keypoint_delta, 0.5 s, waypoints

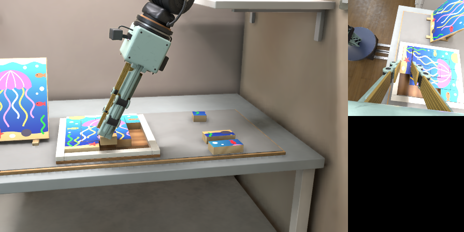R -151 335 956, -43 90 -10, -21 0 98, 38. Base. Camera 1164, 1 31 95, 100 -2 0

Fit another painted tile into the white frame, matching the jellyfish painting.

R498512503497501510501501491 B500500500
